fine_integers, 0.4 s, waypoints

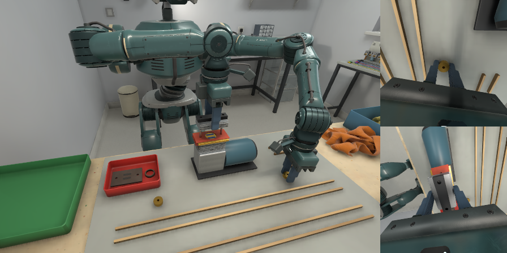R 453 56 1002, -1 1 -100, 100 1 -1, 48. L 554 293 824, 0 1 -100, -98 21 0, 25. Base. Camera 869 -106 1279, -81 19 -56, 23 97 0
45281,5578,100250,-22021,-22173,32,4750,55423,29291,82423,-19737,24373,87,2516,0,0,0

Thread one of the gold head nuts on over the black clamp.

45278,5581,98975,-22020,-22185,22,3445,55416,29286,83031,-19729,24375,87,1438,-6,-4,0
